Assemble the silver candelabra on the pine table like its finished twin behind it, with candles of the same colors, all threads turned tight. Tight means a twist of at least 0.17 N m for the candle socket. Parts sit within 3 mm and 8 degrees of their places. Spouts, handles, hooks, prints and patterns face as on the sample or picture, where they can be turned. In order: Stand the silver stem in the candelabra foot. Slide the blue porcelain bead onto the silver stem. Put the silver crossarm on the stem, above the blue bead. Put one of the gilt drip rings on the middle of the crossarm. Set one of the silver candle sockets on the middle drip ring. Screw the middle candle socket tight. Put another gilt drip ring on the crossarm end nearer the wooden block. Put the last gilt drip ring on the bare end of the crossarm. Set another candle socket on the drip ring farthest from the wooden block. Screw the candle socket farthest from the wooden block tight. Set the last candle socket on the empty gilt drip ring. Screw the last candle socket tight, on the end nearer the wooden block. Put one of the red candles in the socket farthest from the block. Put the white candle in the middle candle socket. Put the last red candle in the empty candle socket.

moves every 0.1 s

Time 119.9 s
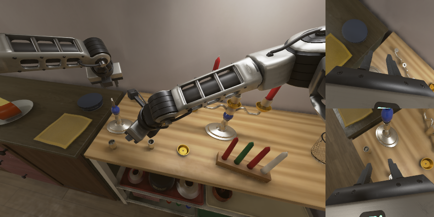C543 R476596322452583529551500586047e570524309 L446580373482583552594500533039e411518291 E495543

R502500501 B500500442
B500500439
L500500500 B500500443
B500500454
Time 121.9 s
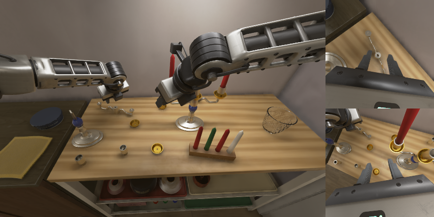C543 R506567333469583546583500555047e594508296 L444599372464583542576500565045e420528296 E495543

R528473510500512500500 L499511499501493500500
R522479507500509499500e510489488 L499506500500496500500
R513487505500506499500 L499503500
R507493503500504500500 L500501500500500500500
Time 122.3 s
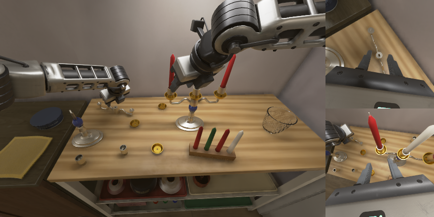C543 R516558336475583550590500544047e599504291 L443603372461583540571500570045e423531297 E495543

hold
R501499501
hold
hold
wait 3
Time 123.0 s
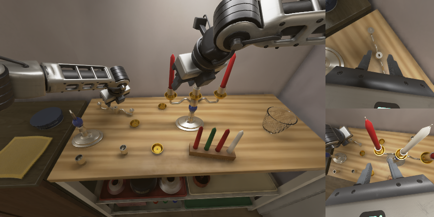C543 R517557337477583551591500541047e599504290 L443603372461583540571500570045e423531297 E495543

L499508501
L498517502
L498523503
L499523504
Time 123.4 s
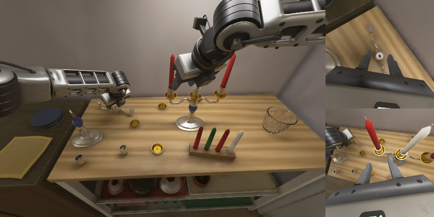C543 R517557337477583551591500541047e599504290 L443609372461583540571500570045e424535298 E495543

L499520503
L498516502
L498512502
L499509501
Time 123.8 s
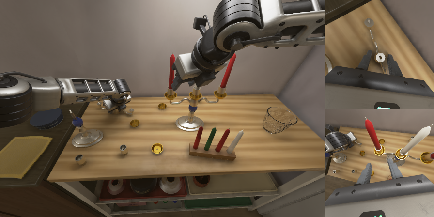C543 R517557337477583551591500541047e599504290 L442616374461583540571500570045e426540298 E495543

L500505500
hold
hold
L500500500500501500460
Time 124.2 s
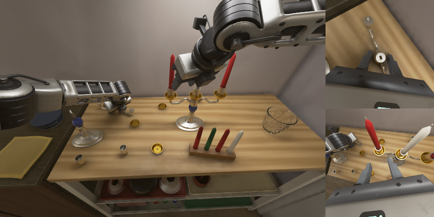C543 R517557337477583551591500542047e599504290 L442618374461583540572500570045e427540298 E495543

L500500500500501500460
L500499500500500500465
hold
hold
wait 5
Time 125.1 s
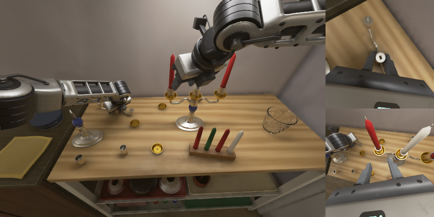C543 R517557337477583551591500541047e599504290 L442618374461583540572500569028e427540298 E495543

L500490500
L500479499
L497467493500498501500
Re500500500 L494459485500496501500e482470495
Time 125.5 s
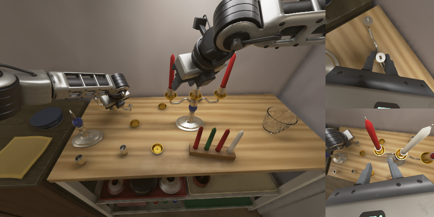C543 R517557337477583551591500542047e599504290 L441607371460583539571500571028e423535297 E495543

L491455477500493500500e477467491
L488454471500491500500e476467488
L487454468500491500500
L487454468500491500500
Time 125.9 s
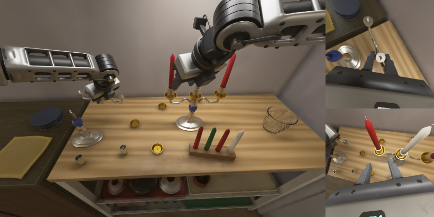C543 R517557337477583551591500542047e599504290 L436587359456583535562500579028e413521292 E495543

L488454468500491500500
L488455467499491500500
L486458464499491500500
L484465461500489501500
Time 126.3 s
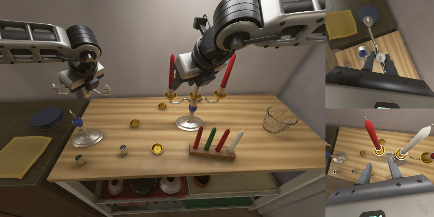C543 R517557337477583551591500542047e599504290 L430569344452583529550500586028e403511284 E495543

L482482455500488501500
L482499452499488500500e478496478
L484511460499490500500
L489515472500493500500
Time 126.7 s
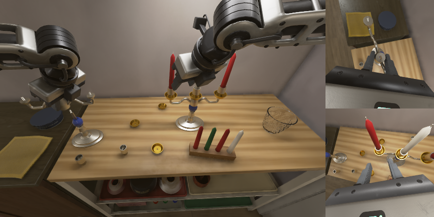C543 R517556337477583551591500542047e599504290 L423569326448583521537500593028e394509275 E495543

L494513483500496500500
L497508491499498500500
L499503496
hold
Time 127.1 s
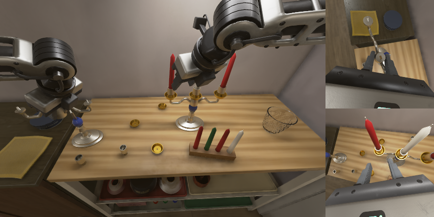C543 R517556337477583551591500541047e599504290 L422572322447583519534500594028e392511273 E495543

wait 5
L500500500
hold
L500500500
hold
hold
L499500507
L499500514
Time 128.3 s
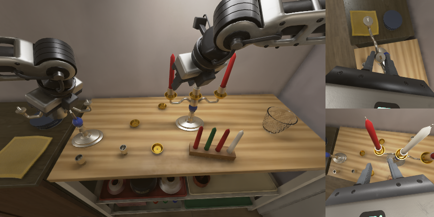C543 R517556337477583551591500541047e599504290 L422572324447583519534500594028e392511274 E495543

L499501518
L499500520501500500500
L499500517
L499500511
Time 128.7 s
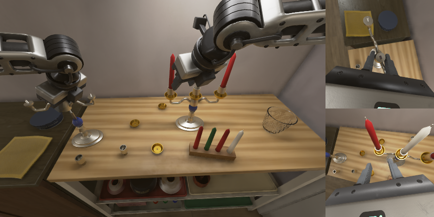C543 R517556337477583551591500541047e599504290 L421573332447583519534500594028e395512277 E495543

L500502505
L500504501
L500506500
L500507499
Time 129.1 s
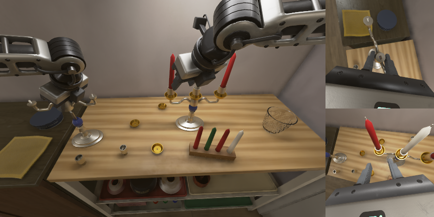C543 R517556337477583551591500541047e599504290 L421575333447583519534500594028e396513278 E495543

L500508499
L500509500
L500509500
L500507500
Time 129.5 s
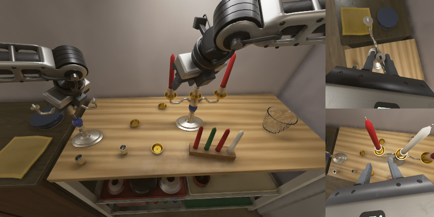C543 R517556337477583551591500541047e599504290 L421579333447583519534500594028e396515279 E495543

L501504500
L500502500
hold
hold
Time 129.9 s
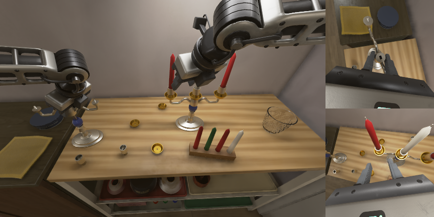C543 R517556337477583551591500541047e599504290 L421580333447583519534500594028e396515279 E495543

L500508500e502500502
L500516500
L500516500
L500511500
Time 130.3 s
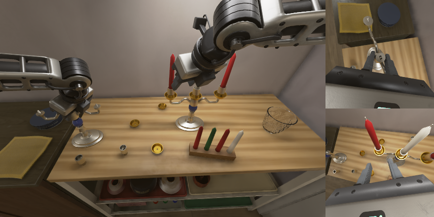C543 R517557337477583551591500541047e599504290 L421585333447583519534500594028e396517280 E495543

L500506500
L500503500
hold
L500501500
hold
hold
L500500500
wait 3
L500499500
hold
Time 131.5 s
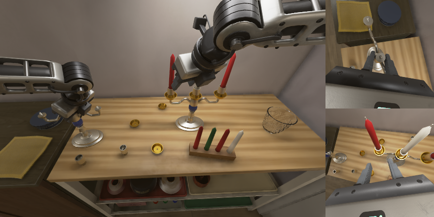C543 R517557337477583551591500541047e599504290 L421587333447583519534500594028e396518280 E495543

hold
hold
L500500500500500500514
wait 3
L501499500
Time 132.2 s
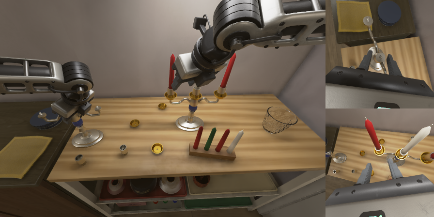C543 R517557337477583551591500541047e599504290 L421587333447583519534500594042e396518280 E495543

L504492498
L508484498
L514476498500501500500
L521471501500504501522
